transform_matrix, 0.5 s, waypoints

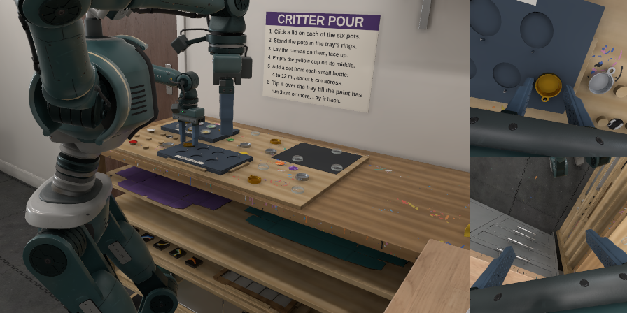R 325 -261 302, 0 0 -100, 0 100 0, 110. L 218 411 49, 0 0 -100, -77 64 0, 47. Base. Camera 300 -1020 500, 5 94 -34, 100 -5 2
right matrix: -1.000 0.000 0.000 0.325 0.000 1.000 0.001 -0.261 0.000 0.001 -1.000 0.302; gripper: 0.110
left matrix: -0.635 -0.773 -0.001 0.218 -0.773 0.635 0.002 0.411 -0.001 0.002 -1.000 0.049; gripper: 0.047
base: 0.000 0.000 0.000

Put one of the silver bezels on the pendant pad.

left matrix: -0.145 -0.989 0.000 0.276 -0.989 0.145 0.001 0.422 -0.001 0.000 -1.000 0.074; gripper: 0.053
